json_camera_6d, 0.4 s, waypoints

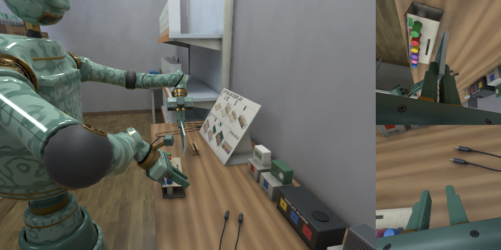R -11 171 698, 73 57 37, 21 33 -92, 24. L -27 1 960, 7 96 -26, 99 -4 11, 5. Base. Camera 506, -1 -94 -33
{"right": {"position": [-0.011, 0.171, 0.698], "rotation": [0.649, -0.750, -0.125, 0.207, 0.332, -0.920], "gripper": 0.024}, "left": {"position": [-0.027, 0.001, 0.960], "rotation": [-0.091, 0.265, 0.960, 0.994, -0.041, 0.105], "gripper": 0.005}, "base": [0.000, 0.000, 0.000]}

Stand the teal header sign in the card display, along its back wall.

{"right": {"position": [0.007, 0.178, 0.674], "rotation": [0.658, -0.745, -0.107, 0.232, 0.336, -0.913], "gripper": 0.024}, "left": {"position": [-0.043, 0.041, 0.902], "rotation": [-0.077, 0.272, 0.959, 0.995, -0.033, 0.089], "gripper": 0.000}, "base": [0.000, 0.000, 0.000]}
